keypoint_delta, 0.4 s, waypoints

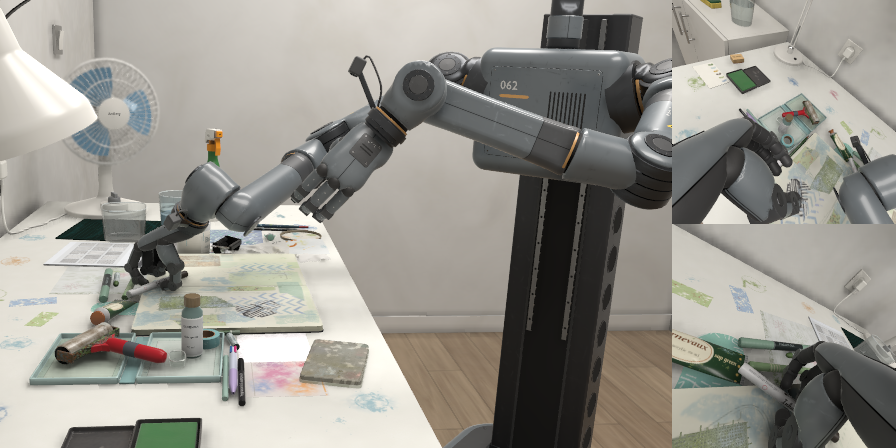R -301 406 1180, -1 100 1, -88 -1 48, 12, tips 17 27 107, 26 66 109, 6 44 75, -13 40 67. L -31 189 1032, -52 63 58, 37 -45 81, 30, tips 17 -24 123, 26 -70 124, 6 -70 125, -15 -70 121. Camera 415, 1 23 97, 100 -5 0

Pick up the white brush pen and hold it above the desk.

R500501500492499504507499496t500504500i499491500m500500499r500500500 L500500500501498503498502496t500500500i499500500m500500500r500500500
